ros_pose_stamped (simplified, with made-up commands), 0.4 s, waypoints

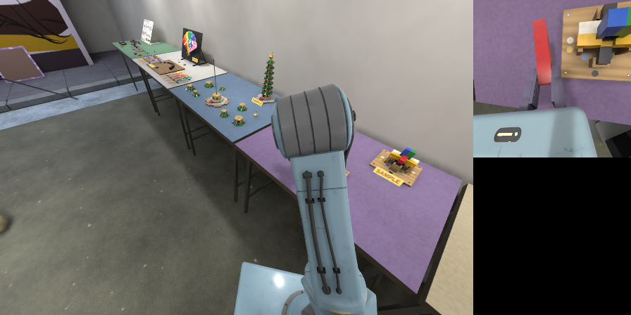R 614 16 119, 62 -28 -73, -48 -87 -7, 18. Camera 20 201 618, 69 14 -71, 20 -98 0
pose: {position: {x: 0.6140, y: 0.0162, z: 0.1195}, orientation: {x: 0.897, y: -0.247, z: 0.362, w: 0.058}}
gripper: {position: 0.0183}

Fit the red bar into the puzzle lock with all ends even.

pose: {position: {x: 0.5213, y: -0.0104, z: 0.1003}, orientation: {x: 0.821, y: -0.341, z: 0.423, w: 0.177}}
gripper: {position: 0.0000}
